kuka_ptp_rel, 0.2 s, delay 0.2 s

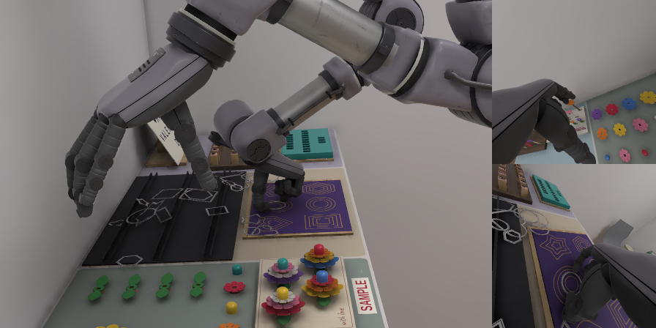R joints -24 -2 84 -20 -93 159, 113 -341 -1, 3 -5 -100, -89 -45 -1, 22, tips 15 21 109, 23 71 110, 5 45 65, -12 42 58, -27 39 52. L joints -10 4 132 3 -85 3, 394 281 283, 0 0 -100, -100 0 0, 96, tips 15 12 123, 26 -105 124, 5 -106 125, -16 -106 122, -40 -102 103. Torso joints 743. Base. Camera 429 930 500, -19 -94 -30, -97 22 -7

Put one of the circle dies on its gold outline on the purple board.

R: PTP_REL {A1 0.03, A2 -0.03, A3 -0.05, A4 -0.03, A5 0.01, A6 0.01}
R: GRIP(27.9)
R: SET_thumb({thumb_x 0.1, thumb_y -1.0, thumb_z -0.3})
R: SET_index({index_x 0.0, index_y 1.2, index_z -0.3})
R: SET_middle({middle_x 0.0, middle_y -0.8, middle_z 3.7})
R: SET_ring({ring_x 0.2, ring_y -0.4, ring_z 1.4})
R: SET_little({little_x 0.2, little_y -0.5, little_z 1.9})
